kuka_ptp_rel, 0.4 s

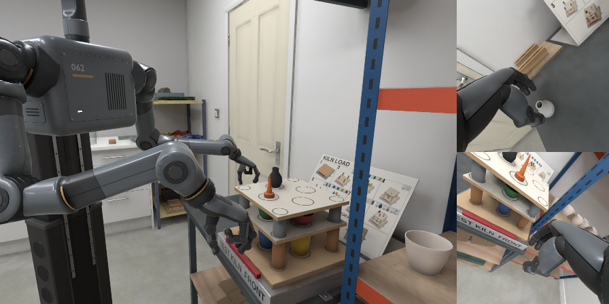R joints 14 13 -26 103 23 -71 -7, 559 -71 174, 0 0 -100, 77 64 0, 38, tips 17 20 124, 26 74 124, 6 74 125, -13 41 67. L joints -22 22 25 98 18 -51 18, 344 610 87, 1 0 -100, -76 -64 -1, 55, tips 16 -11 124, 27 -82 125, 6 -83 125, -13 -40 66. Torso joints 880. Base. Camera 783 -541 498, -42 88 -21, 90 43 0

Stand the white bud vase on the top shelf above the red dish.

R: GRIP(37.7)
L: PTP_REL {A1 0.89, A2 -0.98, A3 -0.85, A4 -3.29, A5 -1.12, A6 2.94, A7 -0.35}
L: GRIP(55.5)
